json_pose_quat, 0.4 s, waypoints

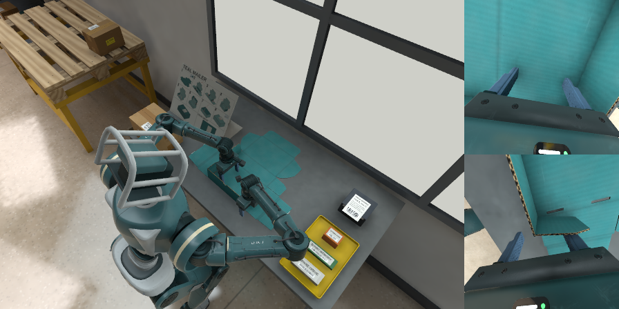R 374 -154 36, 1 0 -100, 100 -1 1, 75. L 452 40 16, 0 -13 -99, -100 1 0, 89. Base. Camera -117 -547 1234, 43 43 -79, 70 -71 -1
{"right": {"position": [0.374, -0.154, 0.036], "rotation": [0.002, 0.710, 0.704, 0.004], "gripper": 0.075}, "left": {"position": [0.452, 0.040, 0.016], "rotation": [0.047, 0.703, -0.708, 0.047], "gripper": 0.089}, "base": [0.000, 0.000, 0.000]}

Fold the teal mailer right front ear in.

{"right": {"position": [0.382, -0.099, 0.036], "rotation": [0.002, 0.710, 0.704, 0.008], "gripper": 0.045}, "left": {"position": [0.452, 0.040, 0.003], "rotation": [0.051, 0.703, -0.708, 0.045], "gripper": 0.090}}
